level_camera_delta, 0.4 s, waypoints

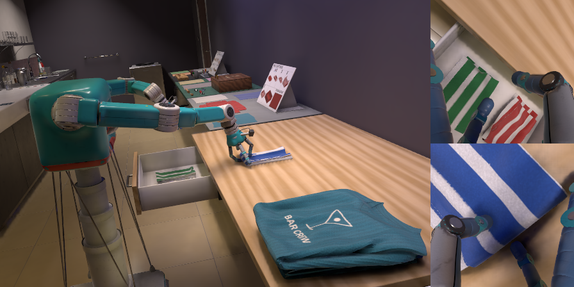R 67 539 1557, 32 94 7, -93 33 -17, 33, tips 0 -23 123, 92 0 112, 0 23 122, -96 0 109. L -224 449 1896, 53 85 8, 83 -53 15, 33, tips 0 23 123, 93 0 112, 0 -23 123, -91 0 113. Base. Camera 1357, -3 29 96, 99 11 0

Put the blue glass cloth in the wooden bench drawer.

R503503500501500494467t500527486i497500502m500466480r507500506 L500500500500500502501t500499500i503500497m500500500r496500496 B500500500
